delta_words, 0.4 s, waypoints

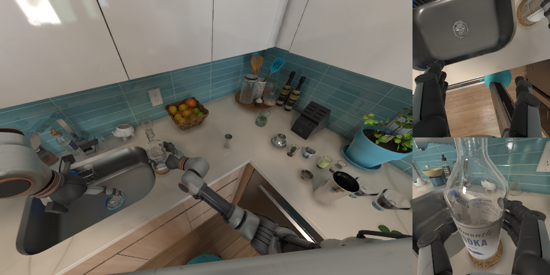R -233 553 411, -86 20 46, 47 0 88, 73, tips 0 -47 144, 23 41 146, 0 43 146, -23 42 146. L -371 463 170, -3 99 17, 98 0 21, 126, tips 0 76 145, 23 -74 147, 0 -74 147, -23 -74 147. Base. Camera 675, 0 73 69, 100 0 0

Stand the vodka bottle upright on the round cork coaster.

R down 5 near 1 close 15t500532495i500483498m500483498r500483498 L near 1t500500500r500500500 B500500500
